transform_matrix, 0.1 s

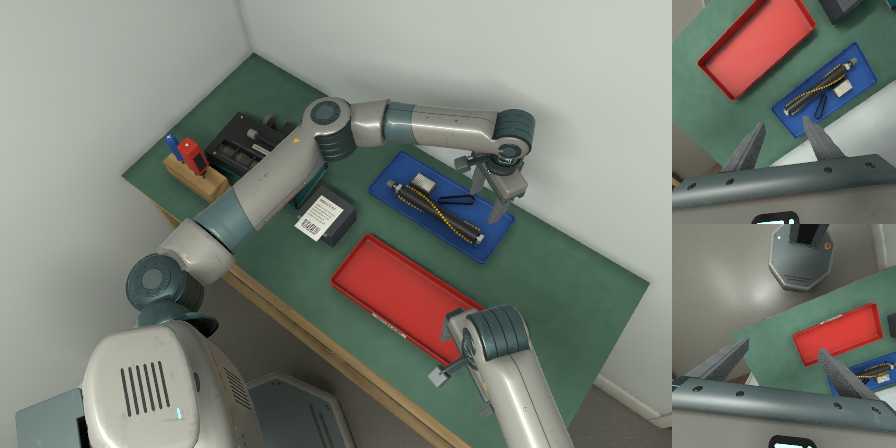R 518 -73 340, 0 0 -100, 0 100 0, 128. L 745 246 259, 0 0 -100, -1 100 0, 70. Base. Camera 302 -175 1297, 10 43 -89, 93 -36 -7
right matrix: -1.000 0.001 -0.003 0.518 0.001 1.000 0.000 -0.073 0.003 0.000 -1.000 0.340; gripper: 0.128
left matrix: -1.000 -0.010 -0.003 0.745 -0.010 1.000 0.000 0.246 0.003 0.000 -1.000 0.259; gripper: 0.070
base: 0.000 0.000 0.000

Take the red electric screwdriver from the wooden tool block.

right matrix: -1.000 0.001 -0.002 0.518 0.001 1.000 0.000 -0.073 0.002 0.000 -1.000 0.340
left matrix: -0.999 -0.054 -0.004 0.694 -0.054 0.999 0.000 0.286 0.004 0.000 -1.000 0.278
base: 0.000 0.000 -0.001
